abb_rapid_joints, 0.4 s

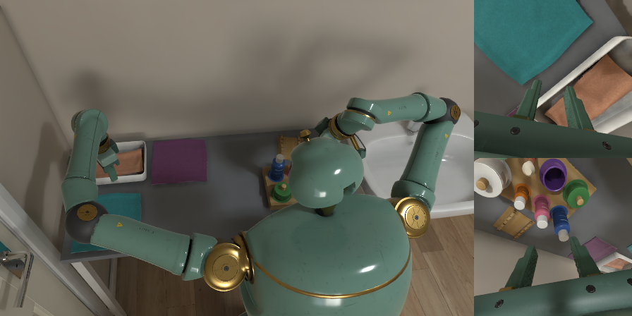R joints 139 43 -74 132 -102 104 -158, 408 -99 222, 32 26 -91, -64 77 0, 48. L joints -36 115 56 78 145 -116 -17, 551 493 91, -7 -3 -100, 90 44 -7, 34. Torso joints 139. Base. Camera -149 337 996, 58 -21 -79, -27 -96 6
T_ROB_R: MoveAbsJ [138.9,43.2,-73.9,132.5,-102.1,104.3,-157.7], vmax, fine, tool0;
T_ROB_R: g_MoveTo 48.3;
T_ROB_L: MoveAbsJ [-36.3,115.2,56.1,77.5,144.8,-116.0,-16.7], vmax, fine, tool0;
T_ROB_L: g_MoveTo 34.2;
Set_torso [138.9];
Set_base [0.0,0.0,0.0];

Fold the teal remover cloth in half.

T_ROB_L: MoveAbsJ [-36.6,111.7,57.4,80.8,142.6,-117.7,-30.2], vmax, fine, tool0;
Set_base [0.2,0.1,0.0];
